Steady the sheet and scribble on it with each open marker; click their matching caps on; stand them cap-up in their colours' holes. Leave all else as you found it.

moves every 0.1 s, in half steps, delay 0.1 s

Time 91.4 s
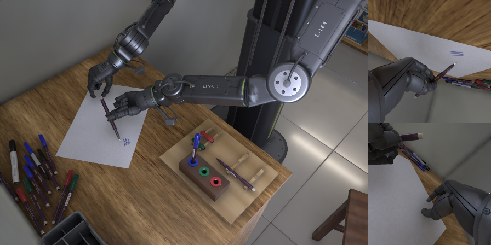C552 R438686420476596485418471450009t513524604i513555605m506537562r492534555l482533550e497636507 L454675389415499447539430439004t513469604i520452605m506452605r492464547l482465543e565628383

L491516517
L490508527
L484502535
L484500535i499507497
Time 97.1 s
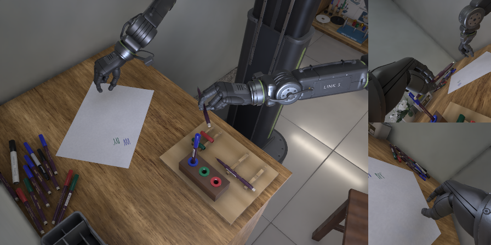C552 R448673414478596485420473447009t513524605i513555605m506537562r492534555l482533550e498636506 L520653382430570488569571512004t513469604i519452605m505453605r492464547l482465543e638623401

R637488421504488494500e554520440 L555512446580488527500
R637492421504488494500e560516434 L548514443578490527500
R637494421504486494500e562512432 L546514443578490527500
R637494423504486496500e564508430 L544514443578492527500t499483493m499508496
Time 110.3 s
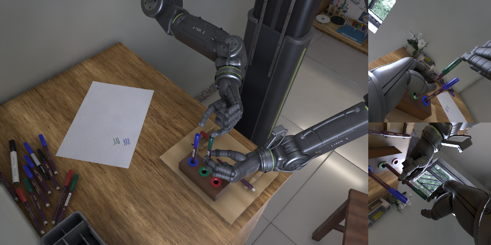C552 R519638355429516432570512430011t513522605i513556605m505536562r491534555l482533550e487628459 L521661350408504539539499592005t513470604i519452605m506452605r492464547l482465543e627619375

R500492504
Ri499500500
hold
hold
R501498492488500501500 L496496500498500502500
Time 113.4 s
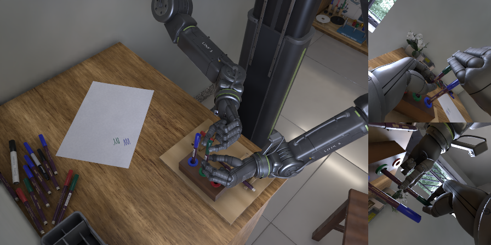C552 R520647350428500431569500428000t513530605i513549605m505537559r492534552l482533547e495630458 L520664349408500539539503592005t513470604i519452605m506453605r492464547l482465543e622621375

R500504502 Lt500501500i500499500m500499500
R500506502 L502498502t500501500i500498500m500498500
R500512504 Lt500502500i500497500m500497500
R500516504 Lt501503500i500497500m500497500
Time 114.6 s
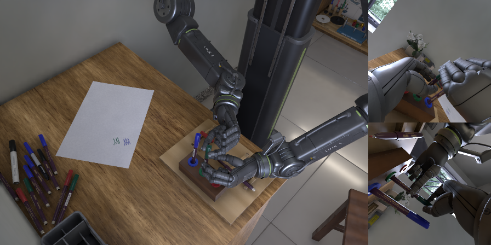C552 R520653350428500431569500428000t512530605i513549605m505537558r492535551l482534546e496631458 L520664349408500539539503592017t512475605i520446605m506445606r492466553l482466549e622621375

Rt501504499i501496499 L504498502r500500502l500500501
Rt500501500i500499500 L520496495498498500500l501501501
R500500504t500499500i500501500 L537494488496498498500
Rt500499500i500501500 L550492491487494491500
R504498508t501498500i500502500 L552488499479492481500
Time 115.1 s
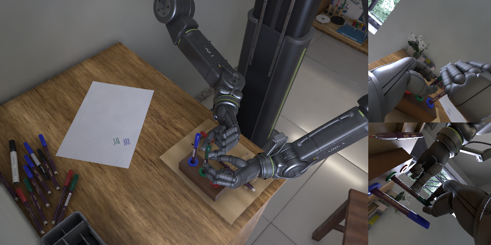C552 R519653350428500431569500428001t512530605i513550605m505537558r492535551l482534546e496631458 L523664348408500538538504592017t512475605i520446605m506445606r492466555l482467550e624620375

R522498527500502498500t500497500i499503500 L547488511470488470500
R535496550501506492500t500495500i499504500m500500501 L537488520464488462500
R522494559504516472500i500502500m500500502r500500502l500500501 L532488528461488458500
R494492557507526451500i500501500e517520543 L530488530459490456500
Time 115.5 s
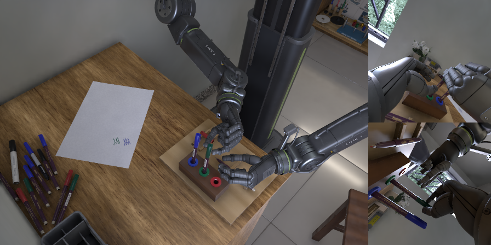C552 R522653353427501431569499427005t512527605i513553605m505536558r492535551l482534546e497632460 L531663348407520531534512593017t512475605i520446605m506445606r492466555l483467550e634616379

R465492548506536437500m500500502e517518541 L530490528461490452500
R449492543506544430500m500500502r500500502l500500501e518516537 L528492526461492450500
R440492540501548428500l500500501 L525494522463496450500
R440490538497550428500m500500502l500500501 L523498519465498448500
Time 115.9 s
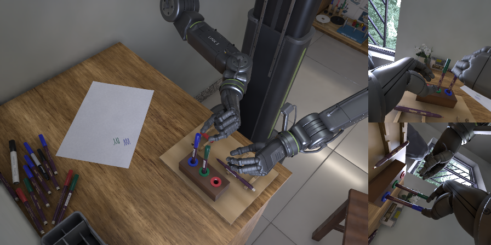C552 R519653362421529446551483416008t512524605i513554605m505536560r492535553l482534547e500635468 L536663352415550518534524591017t512475605i520446605m506445606r492466555l483467550e642618395

R440490538494552430500l500500501 L517504513467500446500
R440492538492556430500r500499501 L512510507469502446500
R438494538488558433500 L506514502471504446500
R434496540486560435500 L500518498475506446500e467526516
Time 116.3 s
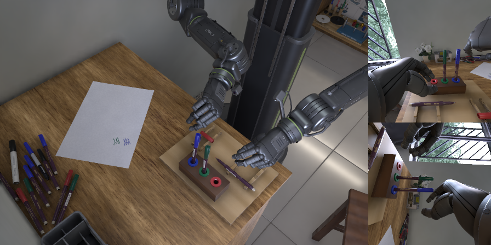C552 R509652369427561468514467407008t512524605i513554605m505536562r492534555l482534549e505638473 L540664354435576505542530585017t512475605i520446605m506445606r492466555l483467550e640623411

R425500547482560439500l501499501 L496520496479508447500
R413506556480562441500 L494520496483510451500
R394516569479560447500e505506544 L494520496485510455500
R379524582481554455500 L494520496487510459500
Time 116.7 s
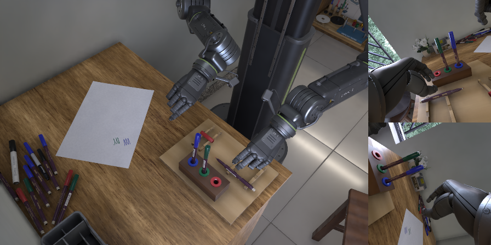C552 R497653377447583483468462413008t512524605i513554605m505536562r492534555l482533549e511639477 L541668353461592496555527579017t512475605i520446605m506445606r492466555l483467550e634627412

R369532590484542467500 L496522498490510465500
R366538593489532477500 L496526498492510468500
R366542593491522485500e449492581 L496528500494510474500
R368544593493518488500e443486582 L496528500497508478500
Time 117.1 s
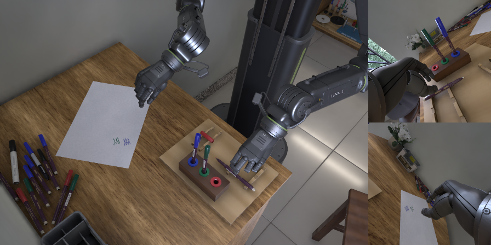C552 R477659391463592487438465430008t512524605i513554605m505536562r492534556l482533550e507640488 L541672352482598492565518574017t512475605i520446605m506445606r492466555l483467550e630630408

R370544592493516490500e441480580 L498520502499506486500
R371544590493514490500
R381548584493514490500
R393550577495514490500
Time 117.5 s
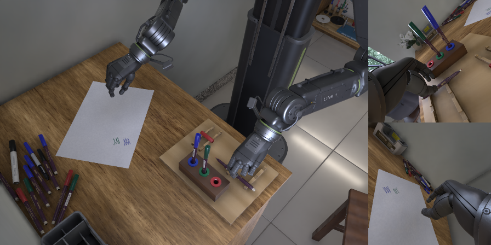C552 R455667406469594486429467438008t512524605i513554605m505536562r492534556l482533550e498637502 L540676352491599491569513571017t512475605i520446605m506445606r492466555l483467550e628631406

R410552566493516490500
R425554555494516492500
R443550542496514492500
R458544533496512492500
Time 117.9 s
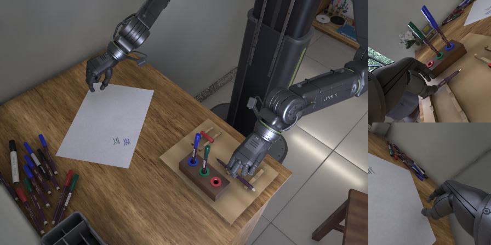C552 R438676418473595485422469445008t512524605i513554605m505536562r492534556l482533550e493634508 L540676352491599491569512571017t512475605i520446605m506445606r492466555l483467550e628631406

R473528520
R489514511498506498500
R498504504500502500500
hold
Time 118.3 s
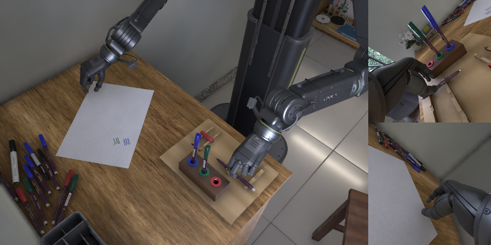C552 R432682422476596485418471450008t512524605i513554605m505536562r492534556l482533550e492634508 L540676352491599491569513571017t512475605i520446605m506445606r492466555l483467550e628631406

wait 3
R502498500
hold
R502498498
R502498500
hold
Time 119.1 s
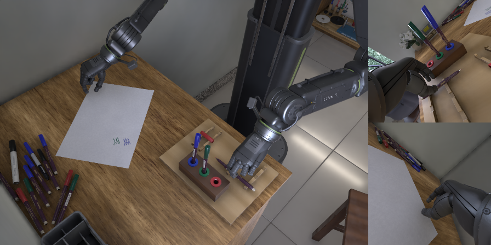C552 R432682422475596485418471450008t512524605i513554605m505536562r492534556l482533550e493634508 L540676352491599491569513571017t512475605i520446605m506445606r492466555l483467550e628631406

hold
R502510500e498500498 L502510502
R502522500e500502494 L502518502
R502526500 L500526502
R502524500 L500528500
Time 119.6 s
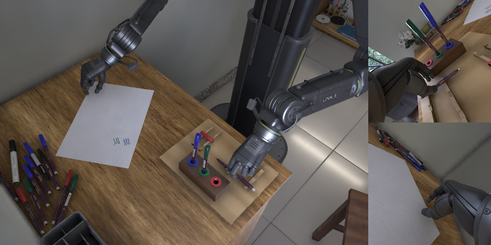C552 R433684421475596485418471450008t512524605i513554605m505536562r492534556l482533550e492634508 L540678352491599491569513571017t512475605i520446605m506445606r492466555l483467550e627631406

R502514500 L500524500
L502520502
Rt501499500 L500512502
hold
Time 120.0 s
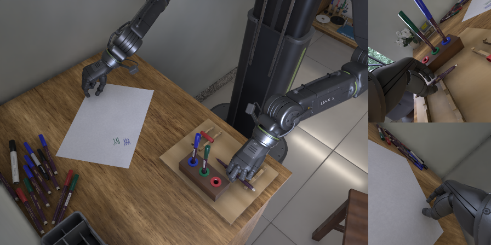C552 R433686421475596485418471450007t512526604i513554605m505536562r492534556l482533550e493634507 L540682352491599491569513571017t512475605i520446605m506445606r492466555l483467550e626631407

R498504502 L500502500
Rt502497501
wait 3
Rt502497501
Rt502496501 L500500498
hold
hold
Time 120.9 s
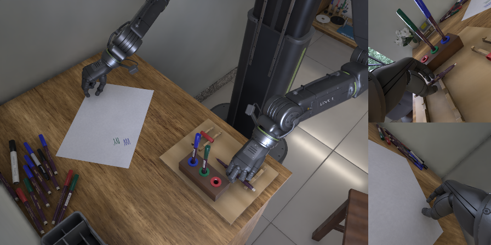C552 R433686421476596485418471450007t512525604i513554605m505536562r492534556l482533550e493634507 L541683352491599491569513571017t512475605i520446605m506445606r492466555l483467550e626632407

hold
Rt502495501 Lt500496500i500502500m500504500
L498498502t500494500i500504500m500506500
Li500504500m500506500
Lt500495500i500505500m500506500
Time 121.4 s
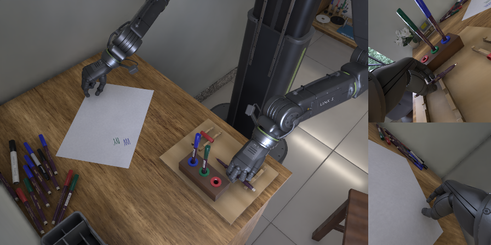C552 R433686421476596485418471450008t512525604i513554605m505536562r492534556l482533550e493634507 L540683352491599491569513571010t512471605i520448605m506449606r492466555l483467550e626632407

Lt500499499i500505500m500501499
Lt500499499i500505500
Rt502495501 Lt501493498i500502499m499505498
Lt501486496i499504498m499508497r500500498l500500499
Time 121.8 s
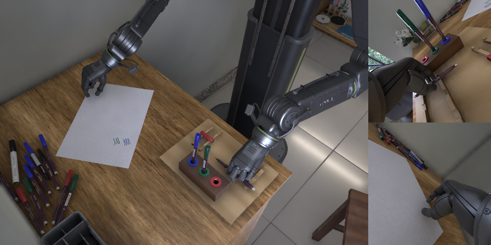C552 R433686421476596485418471450008t513525604i513554605m505536562r492534556l482533550e493634507 L540683352491599491569513571008t512471605i520452606m506451605r492466555l483467550e626632407

Rt502494501 Lt502480493i498507497m499510496l500500498
Lt502480492i498508496r500500497
L500482502t502481493m499510496l501500498
L498452504498502498500t502482493r500500498l501500498
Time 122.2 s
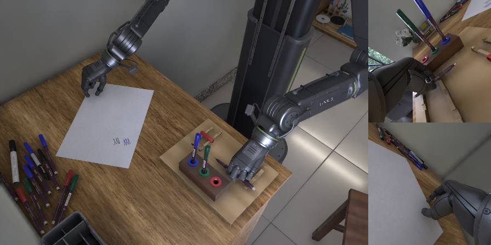C552 R433686421476596485418471450008t513525604i513554605m505536562r492534556l482533550e493634507 L540683352491599491569513571004t513469604i520451605m505452606r492466553l482467548e626632407

L491428517492514495500m499510495r500500498
L480418537481532487500m500510495r500500498l500500498
Rt502494501 L470422560469550482500
L463430575461562478500r499500498l500500498
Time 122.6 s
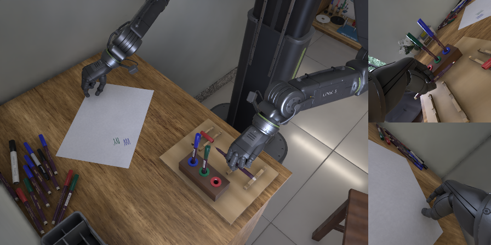C552 R433686421475596485418471450008t513524604i513554605m505536562r492534556l482533550e493634507 L538672355494599485577514563004t513469604i519451605m505452606r492466550l483467546e628630405

L457438579456568477500
L449446577454570477500
L438454572452570477500
Rt502493501 L426464565451568479500t501482493r500499499l500499499
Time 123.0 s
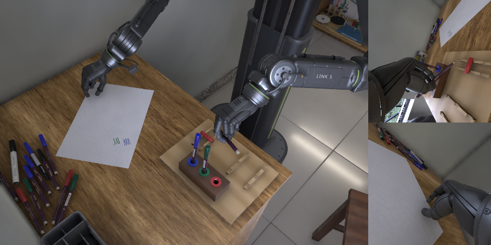C552 R433686421475596485418471450008t513524604i513554605m505536562r492534556l482533550e493634507 L531661367497592461596513525004t513469604i520451605m506452606r492467549l482467544e629628399

L409474554449568479500
L392486543447568481500
L380494534447568483500
L372500528445566485500
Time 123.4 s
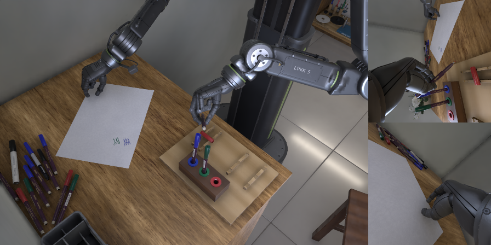C552 R432686421475596485418471450008t513524604i513554605m505536562r492534556l482533550e493634507 L515656375488577438599502483004t513469605i520451605m506452606r492466548l482466543e618631391

L367504526443566486500
L365504525441566488500
L363506523441564490500
L365508523439564492500r500499499l500499499
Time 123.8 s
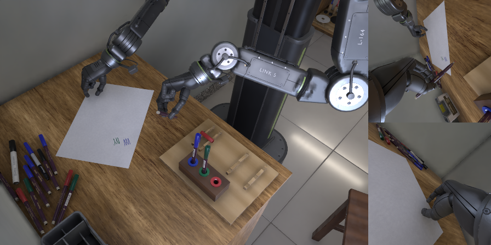C552 R432686421476596485418471450009t513524604i513554605m505536562r492534556l482533550e493634507 L492656379467555424585482450004t513469605i520451605m506452606r492466548l482466543e599633383

L369518522439562494500
L373528526438562496500
L383542527440558496500
Rt501494502 L395552527442554498500
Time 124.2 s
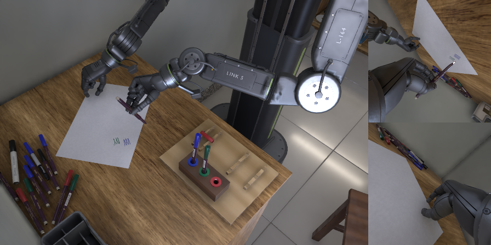C552 R432686421476596485418471450009t513524604i513554605m505536562r492534556l482533550e493634507 L469659383441529424563458435004t513469605i520451605m506452606r492465547l482465543e581630378

L411560526448550499500
L425562525454544501500
L439558522462536502500
L451548519468530502500
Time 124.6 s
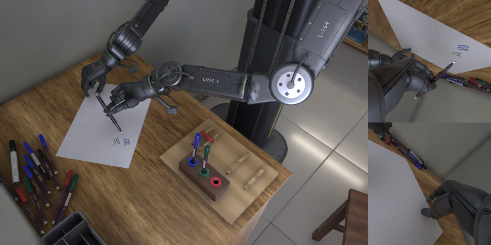C552 R432686421476596485418471450008t513524605i513554605m505536562r492534556l482533550e493634507 L454668387422508438545438436004t513469605i520451605m506452606r492465547l482465543e566627380

L467536514478522501500
L483520509
Rt501493501 L494510502
Lt500482493r500499500
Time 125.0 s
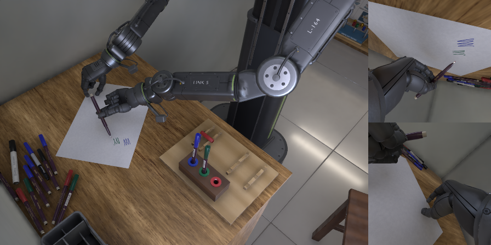C552 R432686421476596485418471450008t513524605i513554605m505536562r492534556l482533550e493634507 L448673390415500447539430439004t513469605i520451605m506452606r492465547l482465543e560627386

L500500500500500500500
hold
hold
Rt501493500 L496510496
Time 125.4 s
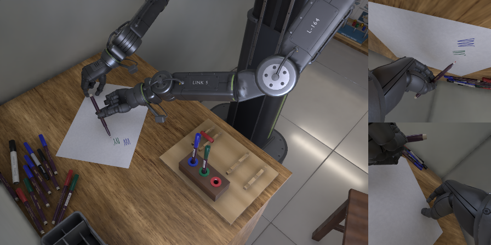C552 R432686421476596485418471450008t513524605i513554605m505536562r492534556l482533550e493634507 L447673390415500447538430439004t512469604i519451605m506452606r492464547l482465543e559627386

L492522495
L492528497
Rt500493501 L494524506
L493516516
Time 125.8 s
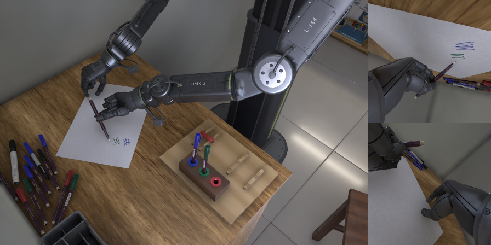C552 R432686421476596485418471450009t513524604i513554605m505536562r492534556l482533550e493634507 L446677389415500447538430439004t512469604i519451605m506452606r492464547l482465543e558627389

L490508527e479494519
Rt500494502 L486502533e473490516
L484498533e471486512
L493498512i499506498e480488497
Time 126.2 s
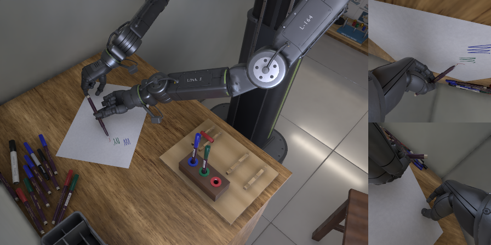C552 R432686421476596485418471450009t513524604i513554605m505536562r492534556l482533550e493634507 L444678394415500447538430439004t511469604i519452604m506452606r492464547l482465543e555627393

L501498486e490488477
L510500463e502486462
L511500459e504486462
L505500482
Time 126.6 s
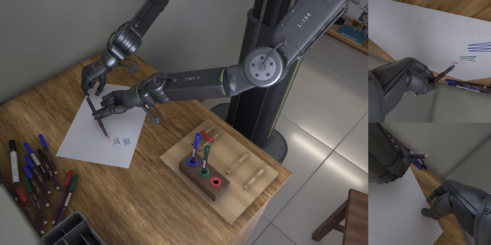C552 R432686421476596485418471450008t513524605i513554605m505536562r492534556l482533550e493634507 L444678392415500447538430439004t511469604i519452605m506452606r492464547l482465543e553625391

L493500510
L484500533
L482498537t503482493i499507498e474494526
L491498515e482490505
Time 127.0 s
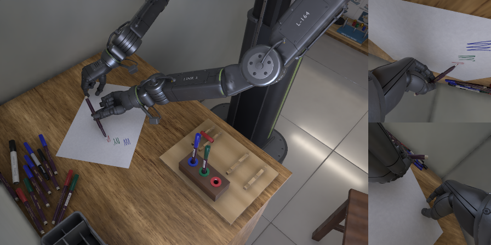C552 R432686421476596485418471450008t513524605i513554605m505536562r492534556l482533550e493634507 L443678393415500447538430439004t511469604i519452605m506451606r492464547l482465543e551624391

L503498486e495490484
L512500463
L513500459
L503500482
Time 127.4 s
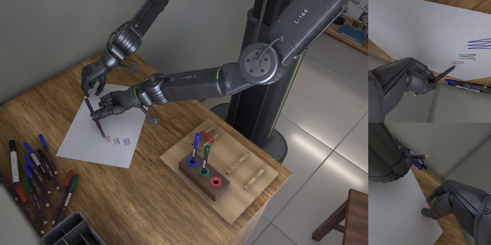C552 R432686421476596485418471450008t513524605i513554605m505536562r492534556l482533550e493634507 L443678391415500447538430439004t511469604i520452605m506451606r492464547l482465543e550622390

Rt500493501 L493498510
L484498533
L482498539
L491500515
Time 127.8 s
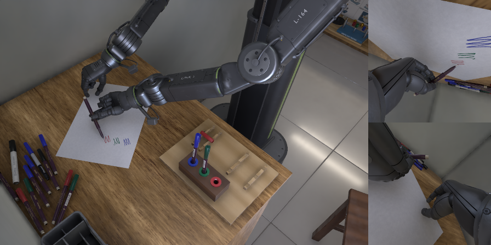C552 R432686421476596485418471450009t513524605i513554605m505536562r492534556l482533550e493634507 L441678393415500447538430439004t511469604i520452605m506452606r492464547l482465543e549622390

L503500486
L512500463t504482493
L513496457
L508488471
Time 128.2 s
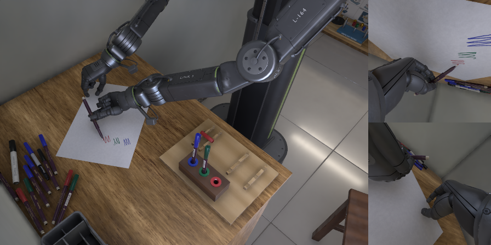C552 R432686421476596485418471450008t513524605i513554605m505536562r492534556l482533550e493634507 L441678391415500447538430439004t512469604i520452605m506451606r492464547l482465543e549622391

R502502502 L503478488
R502488502 L498466506
R502474502 L497460514
R502472502 L497468514
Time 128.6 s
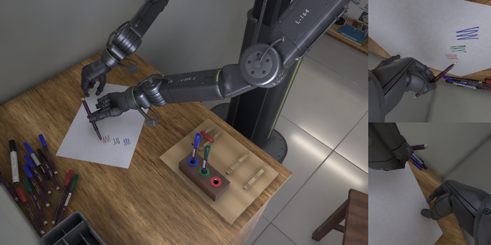C552 R432685421476596485418471450012t513520605i513554605m505536562r492534556l482533550e493634507 L441675389415500447538430439004t513469605i520452605m506452606r492464547l482465543e550621386

Rt500503499 L501480510
Rt500506499
hold
hold
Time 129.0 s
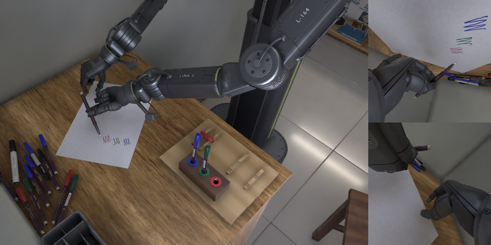C552 R432682422476596485418471450011t513522605i513554605m505536562r492534556l482533550e492634508 L441671390415500447538430439004t513469605i520452605m506452606r492464547l482465543e549619383

hold
hold
L504498500
L506498500
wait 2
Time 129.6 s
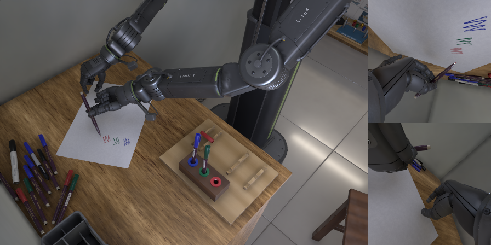C552 R432682422476596485418471450009t513523605i513554605m505536562r492534556l482533550e492634508 L441671390415500447538430439004t513469605i520452605m506452606r492464547l482465543e550619383

hold
L512480497514492503500t501483493m499509496
L524462494530484506500t501485494i499506497m499508496
L540442491547476509500t501486495i499505498m499507497
L552436491559472512500t501488496
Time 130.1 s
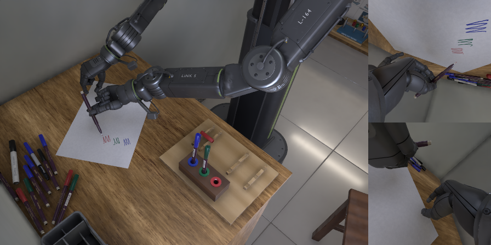C552 R432682422476596485418471450009t513523605i513554605m505536562r492534556l482533550e492634508 L443669390417503444541435436005t513469604i520451605m506452606r492464547l482465543e552619381

L565434490567468516500
L576438491571466518500t500489496m499506497
R502498500 L588448490573466517500i499505498
L596458492575466519500
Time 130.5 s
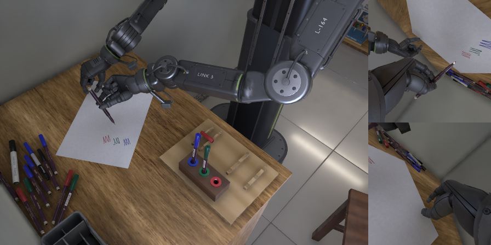C552 R432682422476596485418471450009t513523605i513554605m505536562r492534556l482533550e492634508 L453659388428520434557465426005t513469605i520451605m506452606r492464547l482465543e564622374

L606470493577468519500t500490497i499504499m500506498
L612478495577468519500
L618484497577468519500
L620488496577470521500
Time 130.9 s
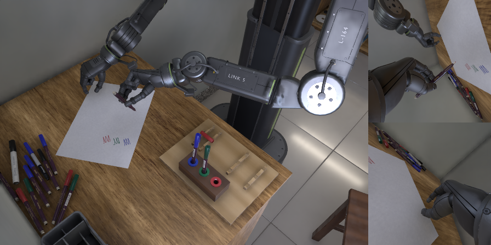C552 R432682421476596485418471450009t513523605i513554605m505536562r492534556l482533550e492634508 L470654387437543436573504431005t512469605i520451605m506452606r492464547l482465543e584628375

L620492496577470521500
R504494500 L620492494577472521500
R516474495 L622494494577474521500
R531452488500496498500 L622494492578474523500
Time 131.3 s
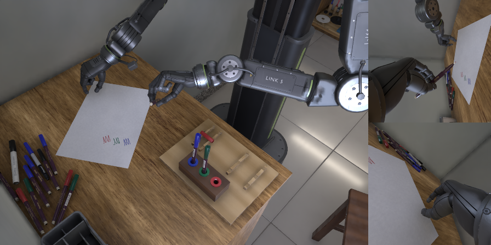C552 R433682421476596485418471450009t513523605i513554605m505536562r492534556l482533550e492634508 L490653387441563450580540455005t512470605i519451605m506452606r492464547l482465543e607631383

R558440474502494498500 L616496489578476523500
R586444463504490496500e514506493 L609498483580476523500
R611458451504490496500e531514480 L599502476580478523500
R627472444504490496500e544520469 L590504468580478525500
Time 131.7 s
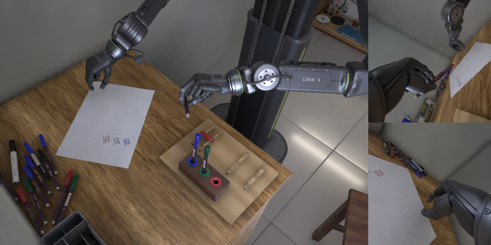C552 R441674418477596485419473448009t513524605i513554605m505536562r492534556l482533550e494634509 L509652386437573474577563490005t512470605i519451605m506452606r492464547l482465543e628627395

R634484439504490496500 L580506461580480525500
R638490439504488494500 L571510453580482525500
R638494439504488494500 L563512446580484525500
R638494439502488494500 L556512442580484527500
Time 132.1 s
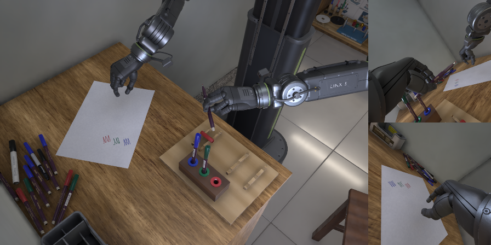C552 R463670408480597486422476442009t513524605i513554605m505536562r492534556l482533550e502637502 L523653381429570501567568530005t512470605i519451605m506452606r492464547l482465543e640621400

R638496439502490496500e565512448 L550514441580484527500
R639496441504490496500 L548514439580486527500
R637496441504490496500 L546516439580488527500
R633498442504488494500 L546514441578490527500
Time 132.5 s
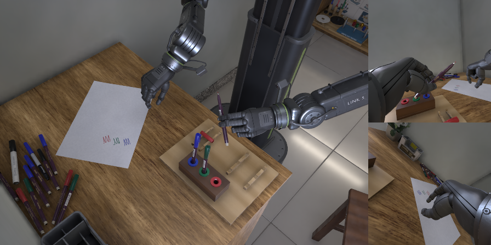C552 R487670397484598487425479437009t513524605i513554605m505536562r492534556l482533550e514640494 L531655372418552524553554565005t512470605i519451605m506452606r492464547l482465543e644616396

R623504446502490494500e541498445 L543514445574492525500
R611510451502490496500e507498445 L539514451568492524500
R596520460502492496500e479498447 L533512458559494520500
R580526467e471496448 L528510466551496519500
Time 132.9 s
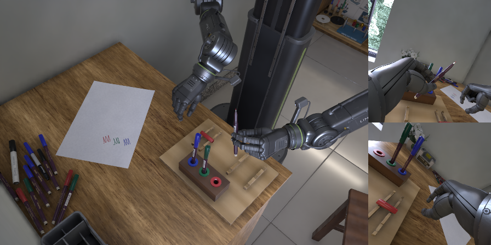C552 R508670388487598488429482432009t513524605i513554605m505536562r492534556l482533550e522640484 L539656362410524537543527586005t512470605i519451605m506452606r492464547l482465543e644613388

R562530474502494498500e471494454 L524508472543496515500
R549528481502496498500e478494461 L519506477533498514500
R529520490e484496475 L513504487521498509500
R514510497
